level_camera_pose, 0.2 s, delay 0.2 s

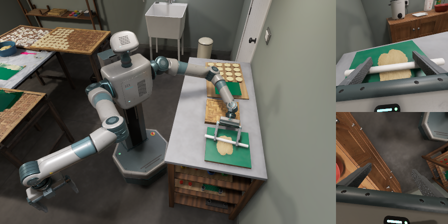R -503 922 331, 0 100 0, 79 0 61, 128. L 357 1062 736, -29 34 -90, -95 1 31, 128. Base. Camera 1971, -1 72 69, 100 1 0
R374731333500600500579500561128 L589765434471534410405501531128 B500500500

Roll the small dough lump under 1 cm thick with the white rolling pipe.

R375730333500600500579500561128 L591769442470536412405500532128
